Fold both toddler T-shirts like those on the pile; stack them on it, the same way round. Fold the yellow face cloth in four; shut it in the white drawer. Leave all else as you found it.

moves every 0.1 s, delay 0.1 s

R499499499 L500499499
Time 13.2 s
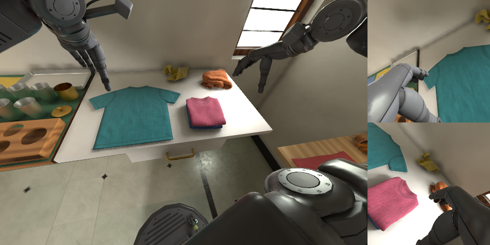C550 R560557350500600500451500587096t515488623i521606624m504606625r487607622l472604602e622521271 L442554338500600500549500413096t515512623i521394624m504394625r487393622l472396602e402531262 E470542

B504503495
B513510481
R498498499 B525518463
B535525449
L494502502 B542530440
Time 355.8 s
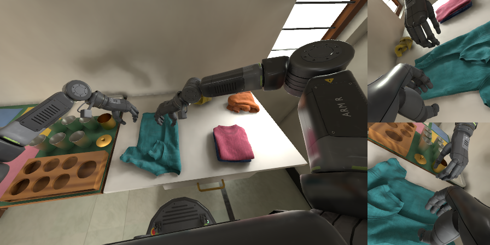C550 R477612338498600500402498517040t515519624i521574625m504574625r487574622l472577610e571532319 L433613351504600501409504459032t515477625i521430625m504429625r488429621l472427609e379573272 E492548

R474499461499500497500 L501504533502498499500
R473498467499500497500 L502503529502498499500
R473500472499500497500e470499502 L503505525501498499500
R472501479500500498500e479515506 L504505521501498499500
R471502483e481526508 L506506518
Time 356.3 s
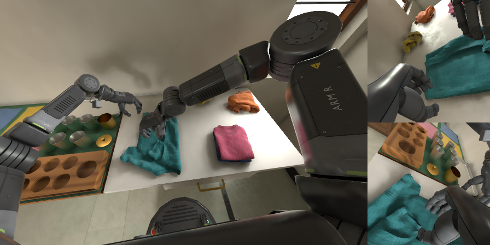C550 R463613323504600499402504517040t515519624i521574625m504574625r487574622l472577610e555527319 L434616365506600502410507456032t515477625i521430625m504429625r488429621l472427609e388574282 E492548

R470505485e477527507 L506507516
R468508486e471521504 L506508514
R465511487 L507507513
R463514487 L508509512
R461516488e464526498 L509510510
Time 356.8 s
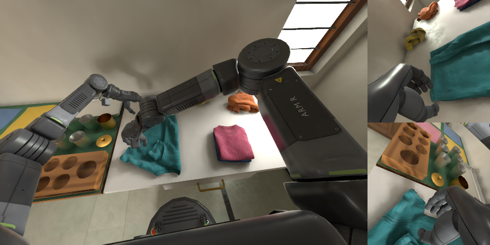C550 R446618316504600499402504517040t515519624i521574625m504574625r487574622l472577610e540537321 L437621373506600503410507456032t515477625i521430625m504429625r488429621l472427609e396575288 E492548

R462516490e469537498 L510510508
R468514492e474538497 L509509505
R477509494e481530496 L507506502
R488505497e489517497 L504503500
Re496508499
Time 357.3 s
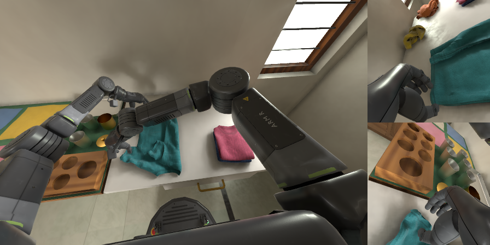C550 R432625313504600499402504517040t515519624i521574625m504574625r487574622l472577610e529552319 L440626375506600503410507456032t515477625i521430625m504429625r488429621l472427609e400577291 E492548

hold
hold
hold
hold
R500502499e499507500 L501500499
R499505498e500513500 L500503499
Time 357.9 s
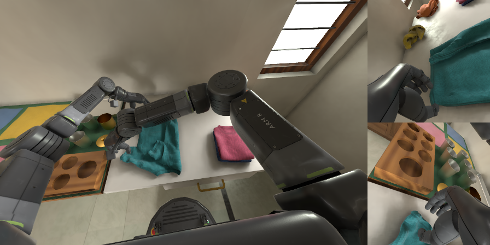C550 R431625313503600500402503517040t515519624i521574625m504574625r487574622l472577610e529553319 L440626375506600503410507456032t515477625i521430625m504429625r488429621l472427609e400577291 E492548

R498510498e499521499 L500508499
R498513498e500525498 L500511499
R499516498e500529497 L501513499
R501516499e502527497 L501513499
R501513499e503522497 L501511499
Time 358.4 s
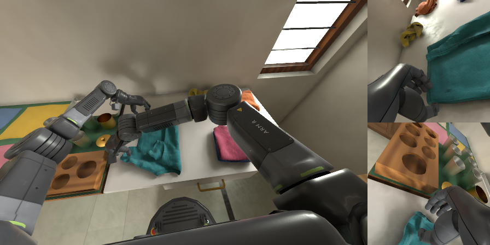C550 R430632312503600499402503517040t515519624i521574625m504574625r487574622l472577610e529564318 L440632375506600503410507456032t515477625i521430625m504429625r488429621l472427609e401579291 E492548

R501509499e501517497 L501508499
Re500510498 L500504499
hold
hold
Lt500501500
hold
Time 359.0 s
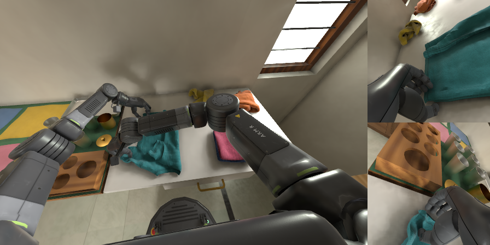C550 R430634312503600499402503517040t515519624i521574625m504574625r487574622l472577610e529569318 L439634376506600503411507456032t515477624i521430625m504429625r488429621l472427609e402580291 E492548

R502500499t500504500i500496500m500495500r500494500l500496500 L502501499t500495500i500504500m500504500r500505500l500505500
R504500499e503506499 L503501499
R506500499t500504500e505509499 L504501500i500504500m500504500l500505500
R506500499t500504500i500496500m500495500r500494500l500495500e505510499 L504501500t500495500i500504500m500504500r500505500l501506500
R504500499i500496500m500495500r500494500e503510499 L504501500t500495500i500504500m500504500r500505500l501506500
R504500499t500503500r500494500l500495500e503510498 Lt500495500i500504500m500504500l500506500
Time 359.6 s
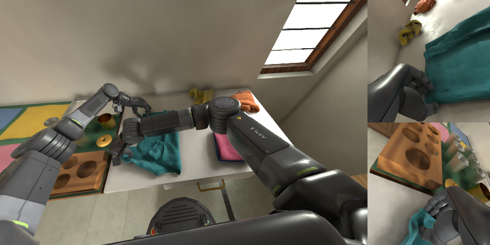C550 R432634312503600499402503517029t515525624i521570625m504567625r487565622l472570610e532573318 L440634376506600503411507456022t515473625i521436625m504435625r488437622l473435610e403580291 E492548

R504500499t500503500i500496500m500495500r500494500l501494500e503510498 L504501500t500494499i500505500m500505500r500505500l500506500
R504500499i500496500m500495500r500494500l501494500e503510498 Lt500494499i500505500r500505500l500506500
R504500499t500503500i500496500m500495500r500494500l500494500e502510498 L504501499t500494500i500505500m500505500r500505500l500506500
R504500499t500503500i500495500m500495500r500494500l500494500e502510498 L503501499i500505500m500505500r500505500l500506500
R504500499i500495500m500495500r500494500l500494500e502509497 L503501500t500496500i500505500m500505500r500505500l500506500
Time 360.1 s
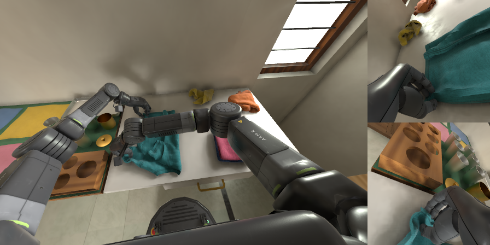C550 R433634312503600499402503517018t515529624i521565625m504560625r487557622l472562610e534577317 L441634376506600503410507456009t515466625i521442625m504442625r488444622l472444610e403580292 E492548

R504500499t500503501i500495500m500495500r500494500l500494500e502509497 Lt500494500i500505500m500505500r500505500l500506500
R504500499t500503501i500495500m500495500r500494500l500494500e502508498 L503501500t500493499i500506500m500505500r500505500l500505499
R504500499t500504500i500495500m500495500r500494499l500494500 Lt500493499i500506499m500505500r500505500
Rt500505500i500495500m500495500l500494500 L502501499t500492500i500507499m500505500r500505500
Rt500505500i500495500m500495500l500494499 Lm500505500
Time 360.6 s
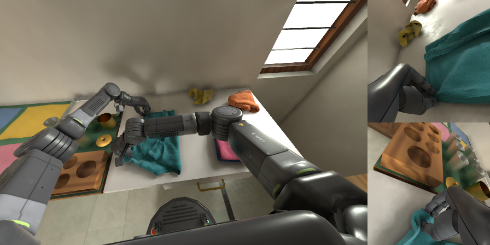C550 R434634312503600499402503517006t515534624i521558626m504553626r487548622l472553610e535580316 L442633377506600503410507456000t515462625i521448626m504449626r488451622l472451609e404580292 E492548

Rt500505500i500494500m500494500 L501501499t501489497i499506498m500502499
Rt500506500i500494500 Lt503472488i498516494m501508496
Rt500507499i500493499 Lt506455476i497526487m501514493
Rt500503499i500493498 Lt507451472i496528485m501516492
Rt502520493i499489496m501493496
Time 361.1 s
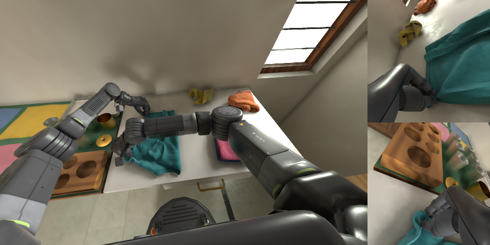C550 R434633312503600499402503517000t515536625i521551626m504549627r487547621l472549609e535580316 L442633377506600503411507456000t515459626i522449626m505450626r488453622l472451609e404580292 E492548

Rt504535483i498482491m501489493
Rt506546473i497476487m501485491
hold
R501500499
R502496499 L501500499
R503490499500499500500 L501498499500500500500
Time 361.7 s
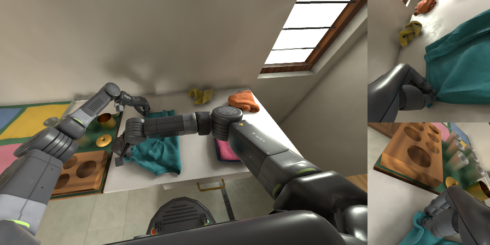C550 R434634312503600500402503517000t516539624i522551626m505549626r487547621l472549609e535580316 L442633377506600503410507456000t515458625i522448626m504450626r488453622l472451609e404580292 E492548

R505483500500498500500 L501495499500500499500
R508478501500498499500 L502493499501500499500
R511477500 L503492499501500499500
R513479500500498499500 L504492499501500499500
R516481501 L505492499
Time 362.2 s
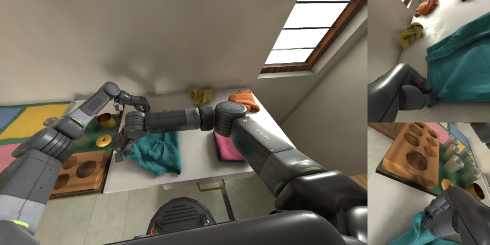C550 R438625312505600500401505515000t516539624i522551626m505549626r487547621l472549609e539575319 L443631377508600504411509456000t515458625i522448626m504450626r488453622l472451609e403579291 E492548

R518483502500498500500 L505493500501500499500
R521485502 L506494500
R521487502500498499500 L506494500501500499500
R522489502 L506494500501500498500
R523491502500498499500 L506495500
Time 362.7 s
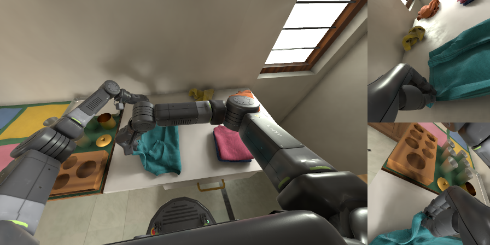C550 R447618313505600500401505512000t516539624i522551626m505549626r487547621l472549609e547571321 L445629377510599505411511456000t515458625i522448626m504450626r488453622l472451609e403579291 E492548

R524495503e522494502 L506496499
R524498503499498499500 L507497500500500499500
R524500503 L507498500
R524501502499498499500 L506499500501500499500
R523503502500498499500 L506499499501500499500
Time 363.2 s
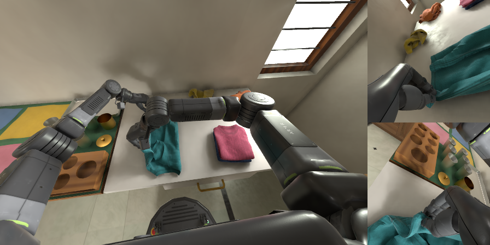C550 R458617315507600499401507509000t516539624i522551626m505549626r487547621l472549609e558570321 L448628378512599505411513456000t515458625i522448626m504450626r488453622l472451609e404580292 E492548

R522506502500498499500 L505500499501500499500
R521510501500498499500 L505501499501500499500
R519514501500498499500 L505502500501500498500
R515517501500498499500 L504503500
R510518501500498499500 L503504499
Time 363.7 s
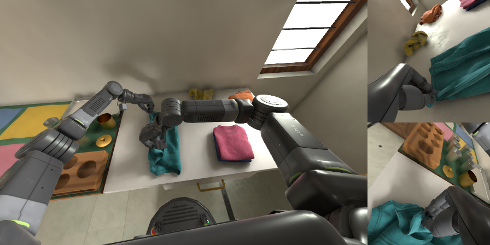C550 R468622316508600499400508505000t516539624i522551626m505549626r487547621l472549609e567573319 L450629378514599507411516456000t515458625i522448626m504450626r488453622l472451609e404581292 E492548

R507516501 L502504499501500499500
R504513500500499500500 L501503499
R502507499
hold
L501499499
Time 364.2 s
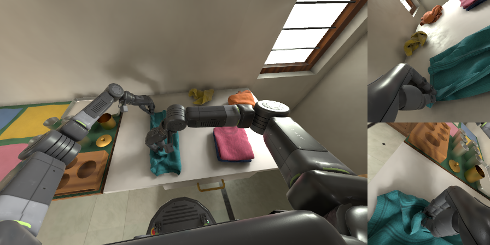C550 R471628317509600499400509503000t516539624i522551626m505549626r487547621l472549609e569576318 L451631378515599508412517457000t515458625i522448626m504450626r488453622l472451609e405582291 E492548

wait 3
R499499498 L500499499
R497500498 L499499499
R494501498 L498499499
R492501498 L497500498
R492500498 L496500498
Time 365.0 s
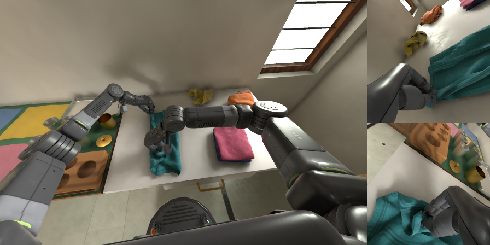C550 R468629316509600499400509503000t516539624i522551626m505549626r487547621l472549609e566576319 L450631378515599508412517457000t515458625i522448626m504450626r488453622l472451609e404582291 E492548

R492500498 L496500498
R492500498 L497499499
R492501498 L497500499
R492501498 L497500499
R492501498 L497500499
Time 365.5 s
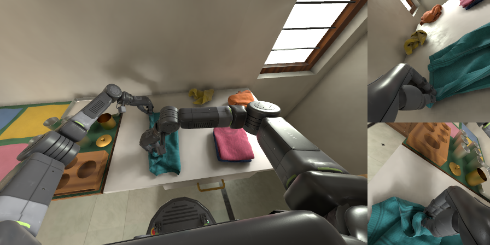C550 R464630316509600499400509503000t516539624i522551626m505549626r487547621l472549609e562577319 L448631377515599508412517457000t515458625i522448626m504450626r488453622l472451609e404583291 E492548

R494500498 L497499499
R496500498 L498499499
hold
hold
hold
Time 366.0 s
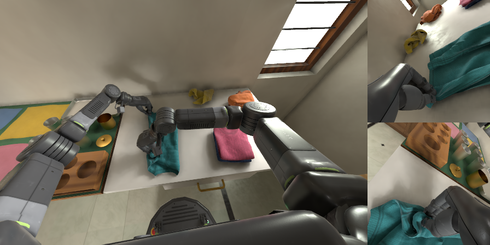C550 R462630315509600499400509503000t516539624i522551626m505549626r487547621l472549609e560577319 L447632377515599508412517457000t515458625i522448626m504450626r488453622l472451609e404583291 E492548

Rt505539478i497479489m500489493r500502501l500502501 Lt506459476i496525487m501512493r500498500l500498501
R500499499t502519491i498494496m499501497r500510501l499509501 Lt503480490i498506497m500499497r499492500l498491502
Rt499494499i499512500m499512499r499517501l499520501 Lt501508498i499490499m500489498r499481500l499481501
Rt499484500i499517500m498516499r500518500l500517500 Lt501519500i499484500m502482500r500480500l500479500
Rt499480501i500517499m499516499r501512499l501513499 Lt501523500i499483498m502481500r501487500l502485499
Rt500486501i500511500m499512500r501508499l501507499 Lt500516501i499489500m501488501r501493500l501494499
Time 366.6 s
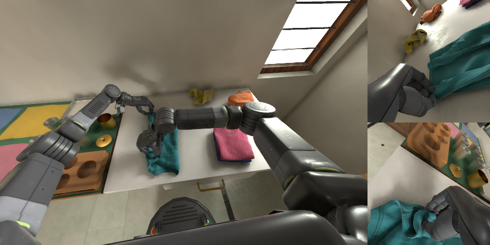C550 R462630315509600499400509503022t515529624i521567626m505564625r487566622l472567610e560577319 L447632377515599508412517457022t515471624i521433626m504435625r487433622l471430610e404583291 E492548

Rt500495501i500503500m499506501l501504500 Lt500505500i500497499m500496500r500497500l501499499
Li500501500
Rt500501500
Rm500499500
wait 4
R505498500 L504498499
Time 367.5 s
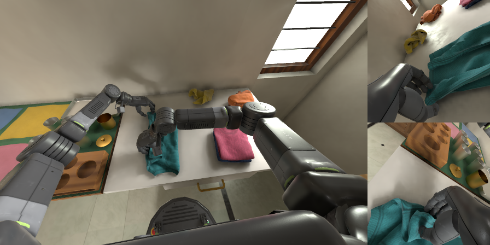C550 R462630315509600499400509503030t515524624i521570626m504569626r487570621l472571610e560577319 L447632377515599508412517457031t515476624i521431625m504430625r487430622l472429609e404583291 E492548

R510497501e509495501 L507498500e502496503
R516496502 L512497500
R520495501 L516496501
R522496502 L519497501
R522497502 L520497502
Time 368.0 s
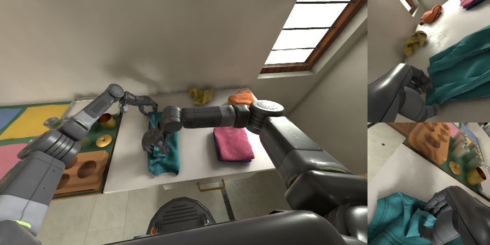C550 R469629316509600500400509503030t515524624i521570626m504569626r487570621l472571610e567575319 L453631378515599508412517456031t515476624i521431625m504430625r487430622l472429609e405582292 E492548

R521497502500501500500 L516497501
R520496501500502501500 L511496501500499501500
R519494501500504502500 L506494499499497502500
R518492499500505502500 L503491497499497502500
R517488498501506503500 L500487495498496503500
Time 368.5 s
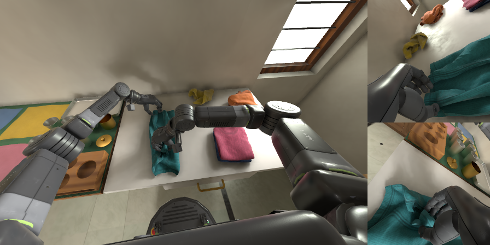C550 R478627317506600499401506508030t515524624i521570626m504569626r487570621l472571610e578575316 L457629378513599507412515454031t515476624i521431625m504430625r487430622l472429609e406581293 E492548

R516485496501506503500 L498483494498496503500
R515481495500507503500 L497478493498496503500
R513480494500506503500 L496477492499496502500
R510481494500505503500 L495479493499497502500
R507485495500504502500 L496483494499498502500
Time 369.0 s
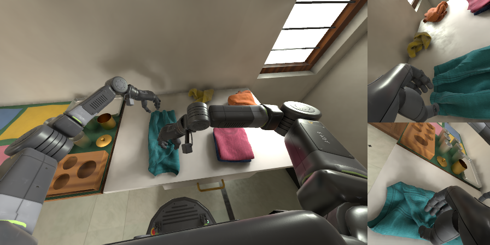C550 R485618315500600500402501519030t515524624i521570626m504569626r487570621l472571610e587572313 L455620376508600505415510448031t515476624i521431625m504430625r487430622l472429609e400576292 E492548

R504491497 L498490496
L499496498
hold
hold
hold
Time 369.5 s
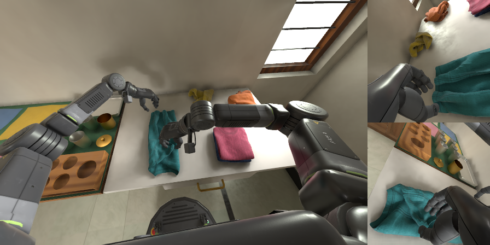C550 R486616315500600499402500521030t515524624i521570626m504569626r487570621l472571610e588572313 L455617375507600504416508447031t515476624i521431625m504430625r487430622l472429609e399575291 E492548

B496501500
B484503500
R500499497501500500500 B471506500
B465507500
B469506500
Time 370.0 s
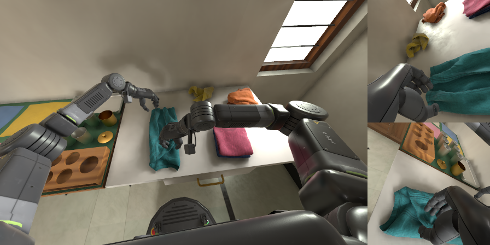C550 R486616314500600500402500521030t515524624i521570626m504569626r487570621l472571610e588571312 L455617374507600504415508447031t515476624i521431625m504430625r487430622l472429609e398575290 E492548

B483503500
hold
hold
hold
R500498498
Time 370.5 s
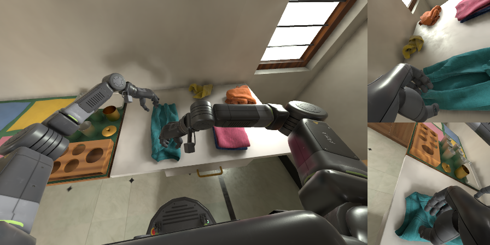C550 R486617315500600499402500521030t515524624i521570626m504569626r487570621l472571610e588572311 L455618375507600504416508447031t515476624i521431625m504430625r487430622l472429609e400575290 E492548

L500495494
hold
hold
hold
hold
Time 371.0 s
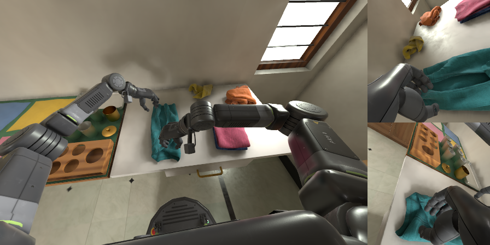C550 R486616315500600500402500521030t515524624i521570626m504569626r487570621l472571610e588572313 L455617375507600505416508447031t515476624i521431625m504430625r487430622l472429609e399575292 E492548

hold
R503499498500503501500t500498500i500501500m500502500r500502500l500502500 L497495490500498500500t500502500i500498500m500498500r500498500l500497500
R506498497500506502500t500495500i500505500m500505500r500505500l500505500 L492492482500495499500t500504500i500495500m500495500r500495500l500494500
R510498497499509503500 L487489472499492498500l500495500
R512498497498511503500 L486488465499491498500t500503500
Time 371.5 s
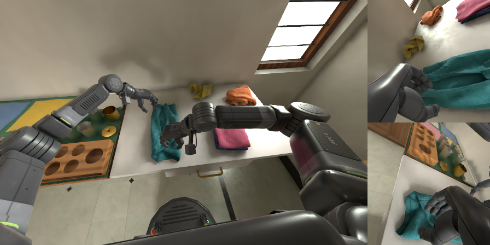C550 R488616315497600500404498528038t515520624i521573626m504573626r487574621l472575610e591572311 L452615369508600504419509442037t515479624i521427625m504427625r487426622l472424609e392575286 E492548

R512499497498513503500 L488489462498490498500
R512499497499513504500 L491491461498489498500
R510500497499513504500 L494493462498489498500
R508500498498513504500 L496495463498490497500
R505500498498513504500 L500496464499490497500e480494474
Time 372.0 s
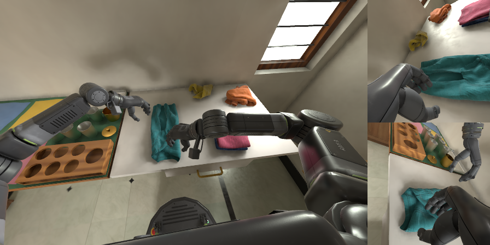C550 R493616314491600498413493549040t515519624i521575626m504574626r487575621l472576610e598576306 L448611350511599504431510428040t515480624i521426625m504426625r487425622l472423609e378573271 E492548

R504499498499512504500 L503499465499490497500
R502501498500511503500 L506501465499490498500
R501502498500511503500 L508504465499489497500
R501504497500511503500 L511506465500489497500
R501506497500510503500 L514509466500490497500
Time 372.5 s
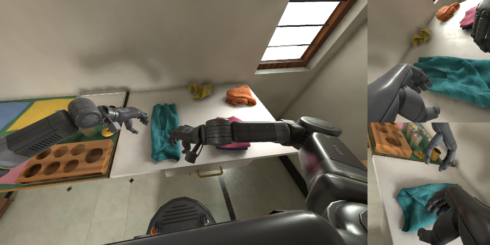C550 R494617313484599499425488565040t515519624i521575626m504574626r487575621l472576610e599581304 L451612333515599506446513417040t515480624i521426625m504426625r487425622l472423609e371573259 E492548

R501508498500510502500 L517512467499490497500
R501509499500510502500 L519515468499490497500
R500510499500510503500 L521517468499490497500
R500511498500510503500 L523518469500490497500
R500509498500509502500e496510496 L522516475500491498500
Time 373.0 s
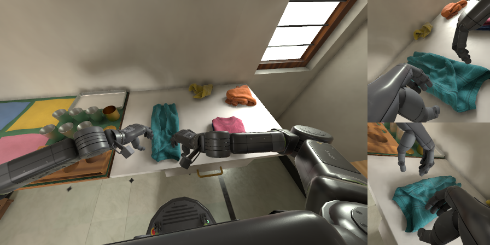C550 R493622313480598502438485577040t515519624i521575626m504574626r487575621l472576610e598588301 L460620317519598508462515409040t515480624i521426625m504426625r487425622l472423609e372581254 E492548

R500506499501506502500 L518512482500494498500
R500503500501503501500 L510506491500497499500
hold
L500500500
L500500500
hold
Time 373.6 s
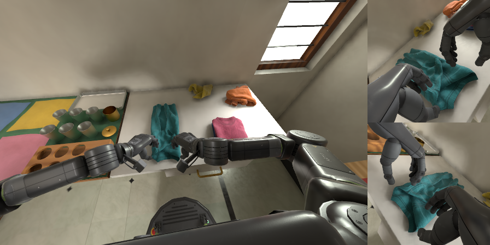C550 R493624313478598504443484581040t515519624i521575626m504574626r487575621l472576610e597590300 L465624313520598510468516407040t515480624i521426625m504426625r487425622l472423609e374587255 E492548

hold
R500503500 L501502499
R500506500 L501506499501500500500
R499510499501500501500 L502510500502500499500
R499513499502500502500 L502513500502500499500
R500515499 L502514500502500499500
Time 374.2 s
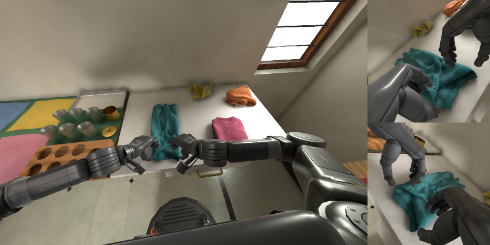C550 R493628313477597505443482580040t515519624i521575626m504574626r487575621l472576610e597593298 L465628313521597511468518407040t515480624i521426625m504426625r487425622l472423609e375589253 E492548

R501515499 L502514499
R500511500501500500500 L501512500
R500508500 L501508500
R500504500 L501504500
hold
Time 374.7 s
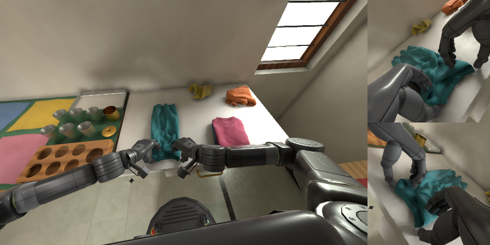C550 R493633313477597507443481580040t515519624i521575626m504574626r487575621l472576610e598595296 L466633313521597513468519407040t515480624i521426625m504426625r487425622l472423609e376592251 E492548

L500501500
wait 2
Lt500501500
R500500501t500504501i500495500m500495500r500496500l500497500 Lt500495500i500504500m500504500r500505500l500505500
R498500503499500500500t500505501i500494500m500494500l500496500 L501501503m500505500l500506500
R497501504t500505500r500496500 L502501505499500501500i500504500r500505500l500506500
R497501504499500499500t500506500i500494500m500494500r500496500l500496500 L502500505t500496500i500504500m500505500r500505500l500505500
R498501504499500499500t500506500i500494500m500494500r500496500l500496500 L501500504498500501500t500496500i500504500m500505500r500505500l500505500
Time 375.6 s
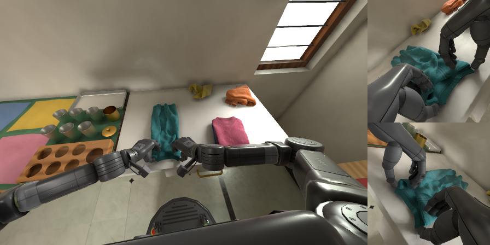C550 R492633314477597505443482580030t515524625i521569626m504569626r487571621l472573610e597595297 L466633314520597512468518407031t515476624i521430625m504430625r487430622l472429609e376592253 E492548

R498500504499500499500t500505500i500494500m500494500r500496500l500495500 L501500503i500504500r500505500l500505500
R498500503498500499500t500506500i500494500m500494500r500496500l500495500 L501500503498500500500t500496500i500504500m500505500r500505500l500505500
Rt499506500i500494500m500494500r500496500l500494500 L501499503498500500500t500496500i500504500m500505500r500505500l500505500
R499500502498500499500t499506500i500494500m500494500r500496500l500494500 L501499503498500501500t500496500i500504500m500505500r500505500l500505500
R499500502498500499500t499506499i500494499m500493499r500496500l500494500 L501500503498500501500t500496500i500504500m500505500r500505500l500505500
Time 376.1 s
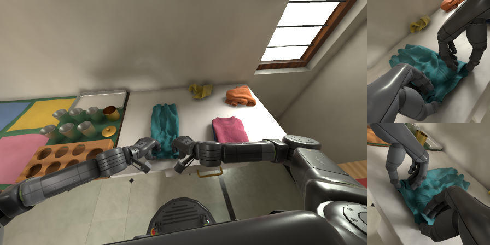C550 R491633315479598503443485581014t515531625i521560626m504560626r487564621l472565610e595595298 L467633315520598508468515407019t515471624i521436625m504437625r487438622l472437609e377592255 E492548

R499500503498500499500t500507499i500494499m500493499r500496500l500494500 L501500503498500501500t499495500i500504500m500505500r500505500l500505500e502497508
R499500502498500499500t500507499i500494500m500493499r500496500l500494500 L501500503498500501500t499495500i500504500m500505500r500506500l501505500
R499500502498500498500r500496500l501494500 L501500502498500501500t499495500i500504500m500505500r500506500l501505500
Rt499506500i500494500m501494500r500496500l501494500 Lt500494500i500505500m500505500r500506500l500505500
Rt499507499i500493498m501494499r500496500l501494499 Lt500494500i500505500m500505500r500506500l500505500
